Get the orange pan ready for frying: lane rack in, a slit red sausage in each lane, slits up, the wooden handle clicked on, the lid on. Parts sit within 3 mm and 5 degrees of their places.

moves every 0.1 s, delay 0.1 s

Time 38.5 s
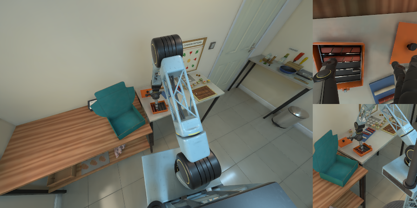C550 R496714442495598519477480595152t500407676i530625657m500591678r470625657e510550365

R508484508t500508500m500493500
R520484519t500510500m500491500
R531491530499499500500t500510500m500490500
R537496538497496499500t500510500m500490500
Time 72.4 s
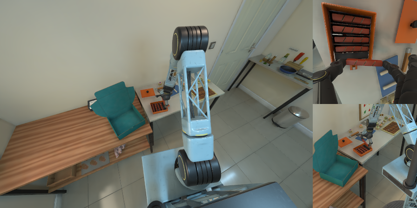C550 R520710438492596528477471593103t500434676i530619661m500561678r470620661e532543363

R500517502i500496503r500495504
R500514501i500495503m500494500r500497503
R500511499i500496503r500498502
R500508500t500503500m500495500r500498501
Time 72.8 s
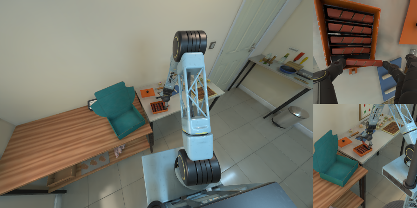C550 R520717438492596528476471593103t500434676i530614665m500561678r470616664e533547367

R500504500i500500501r500501499
Rt500502500i500501499m500496500r500503497
Ri500502498m500497500r500507494
Ri500503497r500508494
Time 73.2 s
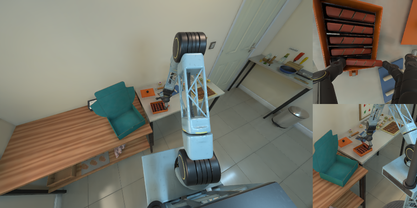C550 R520718438492596528476470593103t500434675i530614666m500561678r470613667e533548368

Rt500501500i500503498m500498500r500505496
R500500500500500499500i500500501m500499500r500501499
R500501500t500499500i500497502m500500501r500497502
Rm500501500
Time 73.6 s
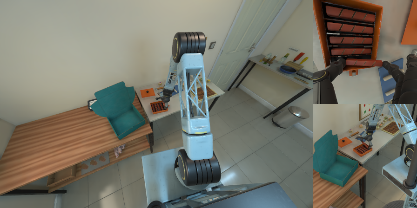C550 R520718438493596528476471593105t500434675i530616665m500562678r470612668e532548368

Rt500499500
R501499500t500498500m500501500
R500497500t500497500m500503500
R499492503499501499500t500494500i500504498m500507500r500507495
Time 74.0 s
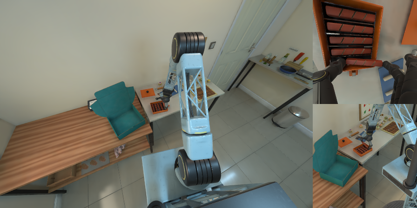C550 R520718438493596528476471593108t500432675i530613666m500563678r470609670e532548368

R498488507497501499500t500492500i500507495m500509500
R494485516496500499500t500490500i500508494m500511500r500512490
R493486526496500499500t500492501i500505495m500511500r500510492e474504499
R491490536496500499500t500490501m500511500r500509492
